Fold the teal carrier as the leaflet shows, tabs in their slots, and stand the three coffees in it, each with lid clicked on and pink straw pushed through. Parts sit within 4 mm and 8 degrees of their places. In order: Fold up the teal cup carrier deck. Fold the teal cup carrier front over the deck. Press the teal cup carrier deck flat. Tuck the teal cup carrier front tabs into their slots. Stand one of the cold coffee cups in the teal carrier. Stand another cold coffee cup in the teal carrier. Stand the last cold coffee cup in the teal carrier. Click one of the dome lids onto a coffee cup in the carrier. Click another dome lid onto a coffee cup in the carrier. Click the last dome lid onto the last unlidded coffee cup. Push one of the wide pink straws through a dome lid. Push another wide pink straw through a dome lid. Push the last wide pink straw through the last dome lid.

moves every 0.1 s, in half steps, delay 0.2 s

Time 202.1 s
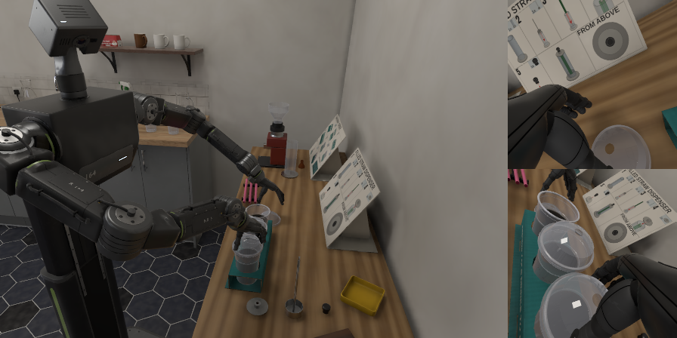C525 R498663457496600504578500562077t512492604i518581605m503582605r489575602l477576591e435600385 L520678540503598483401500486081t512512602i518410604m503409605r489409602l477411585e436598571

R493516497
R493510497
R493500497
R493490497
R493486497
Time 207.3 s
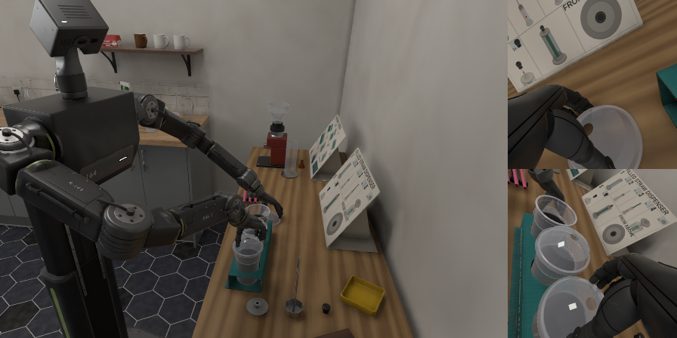C525 R498659456496600504578501562066t512498605i518576605m503578605r489572602l477574591e435598383 L520696541503598483401500486081t512507604i518416605m503412606r490419602l477420590e436611563

hold
Lt500493502i500506501m500503500r500502500l500501501
hold
Rt500503500i500498500m500499500 L496494498e507492503
Rt501500500i500500501m501500500 L496484498
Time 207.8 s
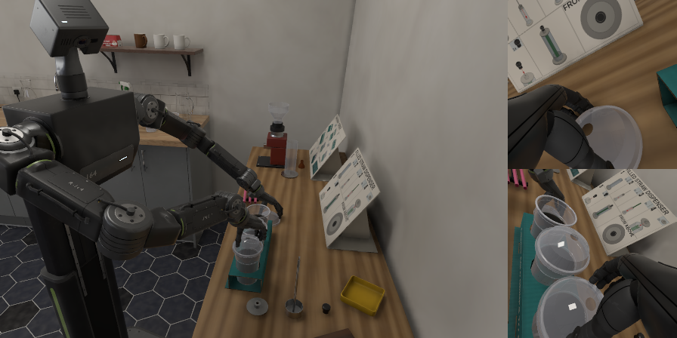C525 R498659456495600504578501562066t512498605i518576605m504578605r489571602l477574591e435598383 L520696541503598483401500486079t512507604i518417605m503414605r490420602l477419590e436611563

R498496499t500499500i500501500m500501500r500501500l500501500 L499466497
R496488498t500498500i500501500m500502500r500502500l500502500 L501442492
R496472498t500498500i500502500m500502500r500503500l501500500 L507420484
R496454498t500496499i500506500m500506500r500506500l500504499e508472492 L517400472
R498442499t500491497i500511499m500510500r500513500l500511495e510464491 L523386462
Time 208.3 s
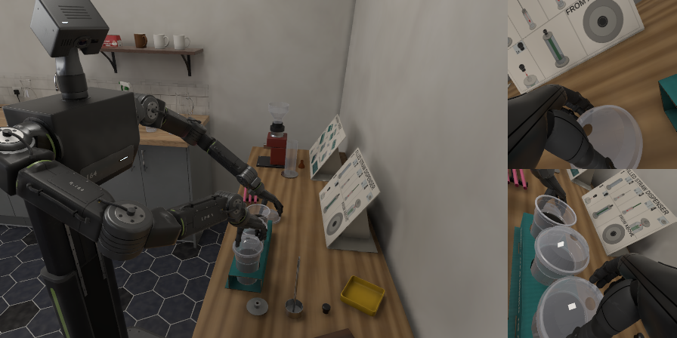C525 R498659456495600504578501562069t512497605i518577605m504579605r489572602l476576591e435598383 L521692541503598483401500485077t512506604i518418605m503416605r490421602l477422591e436607565

R498436499i500510498r500516500l500510496 L528378456
R496442498t501496498m499505499l500507497 L530376452
R496452500t501499500l500505497 L531374450
R496470500 L527380449
Rm500501500 L521388442
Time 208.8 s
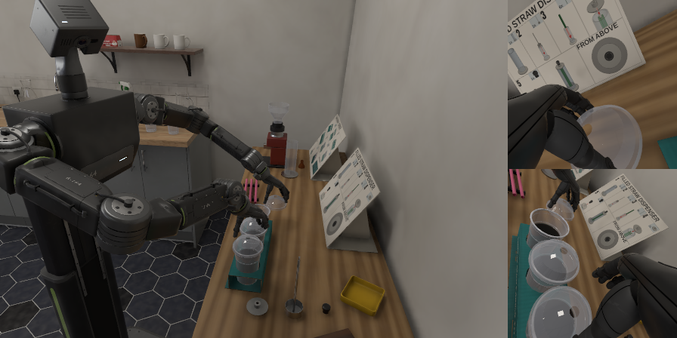C525 R498648456496600504578501562081t512488602i518588605m504590605r489590602l477585587e436592381 L526669533503599483401501485076t512506605i518418605m503416605r490421602l477422591e439596570

R496494498 L506408431
L484438417
L457472413
L431504419t501496501i499506501r500501500
L410528436
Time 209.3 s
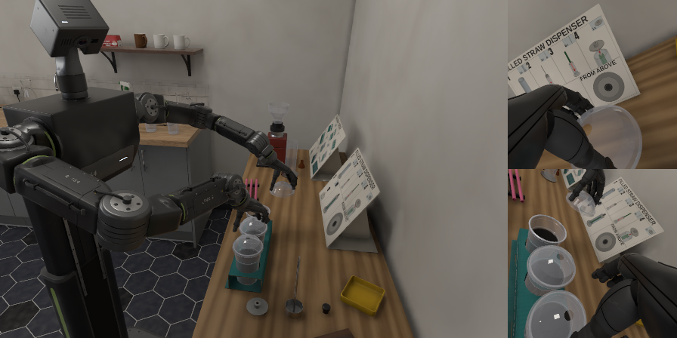C525 R498644456495600504578501562081t513488603i518587605m503591605r489591602l477588586e437590380 L530647520503599483401500485076t512506605i518418605m503416605r490421602l477422590e444593569

L397542457
L402544474
L421536485
L448524490
hold
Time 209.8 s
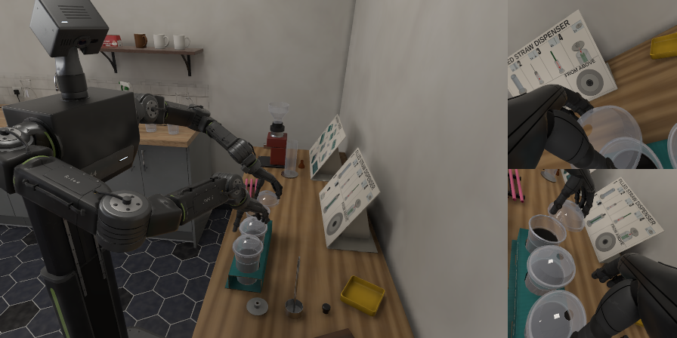C525 R498644456495600504578501562081t513488603i518587605m503591605r489591602l477588586e437590380 L513652508503599483401501485076t513506605i517419606m503416605r490422602l477422590e440595570

hold
L495498498
L496498498t499494501i500504500
hold
Lt499492502i500506501m500501500
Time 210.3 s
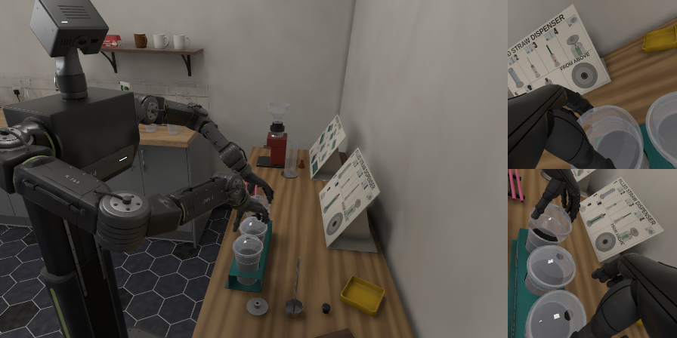C525 R498644456495600504578501562081t513488603i518587605m503591605r489591602l477588586e437590380 L507655507503598483401500486078t513507604i517419606m503416605r490422602l477422590e438594571

L498504499502500501500t500486503i500510502m500503501r500502500
L498510499t500483503i500511501
L498520499504500500500t500484503m500503500
L498526499506500501500i499511501
L498530499507500499500
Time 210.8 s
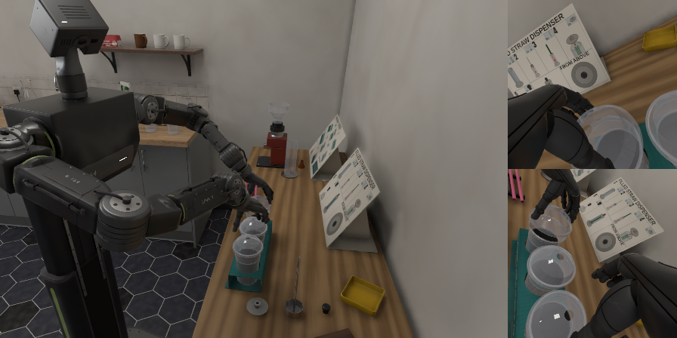C525 R498644456495600504578501562081t513488603i518587605m503591605r489591602l477588586e437590380 L507656507502599483401500486077t512507604i518418605m503417606r490422602l477422590e438595571

L498528499e503522488
L496528498
L496524500
L496524500
L494528499
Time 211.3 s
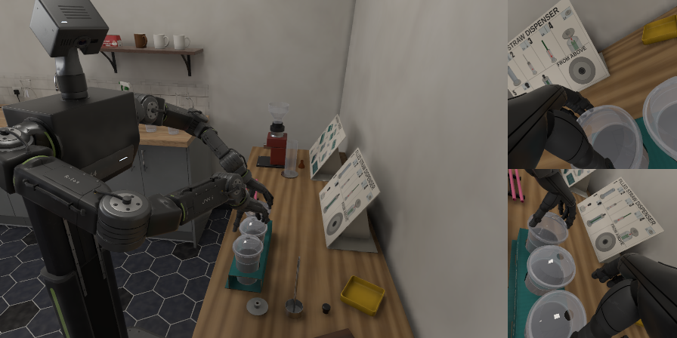C525 R498644456495600504578501562081t513488603i518587605m503591605r489591602l477588586e437590380 L507662507503599487401501486077t512507604i518418605m503417605r489422602l477422590e438600569

L496528500501500503500t501482503i499510501
hold
L496518500
L496512500
L496502500
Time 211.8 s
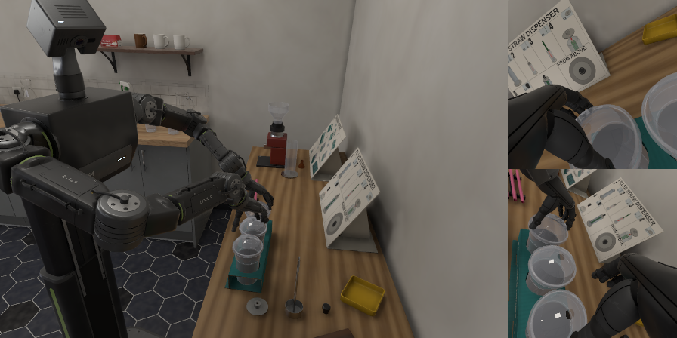C525 R497644456496600504578501562081t513488603i518587605m503591605r489591602l477588586e437590380 L507663507504599488401502486078t512507604i518417605m503416604r489421601l477422590e438601568

L496492500
L496486500
L496484498
L496484498
hold
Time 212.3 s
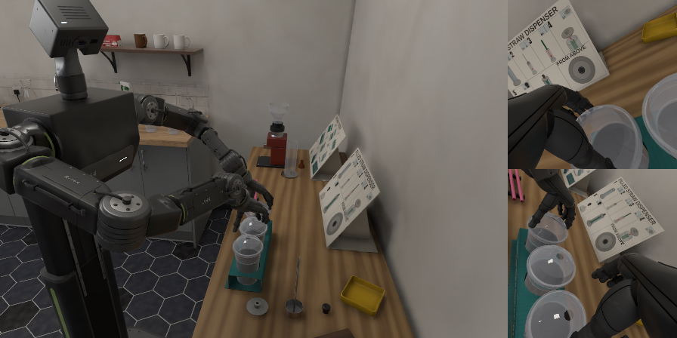C525 R498645456495600504578501562081t513488603i518587605m503591605r489591602l477588586e437590380 L507662507502599488401501486077t512506605i518417605m503416605r489421602l477422590e438600569

hold
R496498498
hold
hold
hold
